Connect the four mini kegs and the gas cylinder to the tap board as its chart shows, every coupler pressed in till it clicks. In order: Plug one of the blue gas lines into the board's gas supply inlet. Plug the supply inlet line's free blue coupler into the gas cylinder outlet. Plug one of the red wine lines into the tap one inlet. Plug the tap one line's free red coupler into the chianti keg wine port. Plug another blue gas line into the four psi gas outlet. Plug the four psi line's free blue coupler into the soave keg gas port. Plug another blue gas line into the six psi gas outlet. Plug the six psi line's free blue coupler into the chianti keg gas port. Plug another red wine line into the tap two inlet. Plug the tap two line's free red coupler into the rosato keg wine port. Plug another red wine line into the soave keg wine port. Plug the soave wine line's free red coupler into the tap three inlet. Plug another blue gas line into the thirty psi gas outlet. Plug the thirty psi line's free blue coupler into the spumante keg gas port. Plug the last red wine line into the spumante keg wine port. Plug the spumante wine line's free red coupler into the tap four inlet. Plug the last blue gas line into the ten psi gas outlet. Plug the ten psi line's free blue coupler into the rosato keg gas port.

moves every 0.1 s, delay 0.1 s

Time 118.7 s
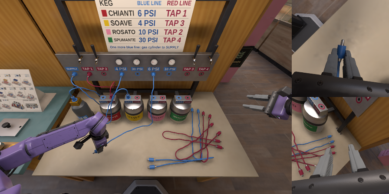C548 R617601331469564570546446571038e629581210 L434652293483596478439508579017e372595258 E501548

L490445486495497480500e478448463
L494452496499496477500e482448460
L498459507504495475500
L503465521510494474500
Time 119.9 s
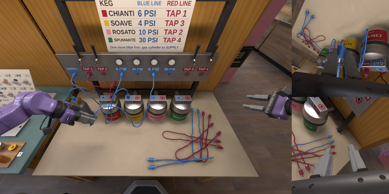C548 R617601331469564570546446570038e629581210 L435617319558578522442522578017e364569233 E501548

L495488566527487485500
L493494568526486486500
L491499568524486487500
L491507562521487490500
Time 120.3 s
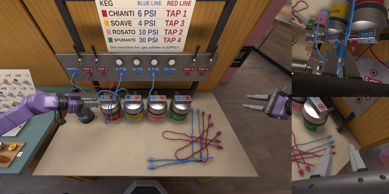C548 R617601331469564570546446570038e629581210 L434612345566550556432508573017e364575240 E501548

L492513553516489493500
L493517539511492496500
L495516528507495498500
L497511515
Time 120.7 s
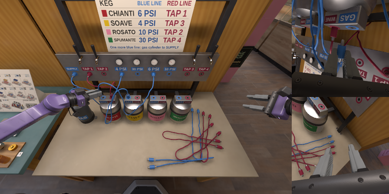C548 R617601331469565570546446571038e629581210 L432616363563533571425501566017e366581249 E501548

L499506507
hold
hold
hold
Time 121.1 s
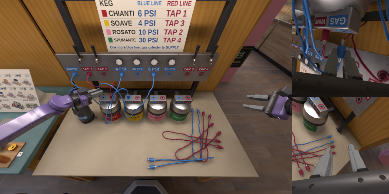C548 R617601331469565570546446570038e629581210 L431618366562531572424500565017e367582250 E501548

hold
hold
L500504499
L500507499
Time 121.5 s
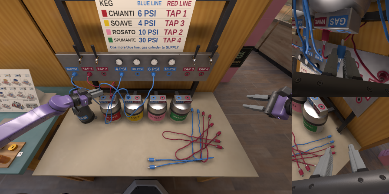C548 R617601331469565570546446571038e629581210 L431618366562531572424500565017e367582250 E501548

L500510499
L500509500
L500508500
L500505500
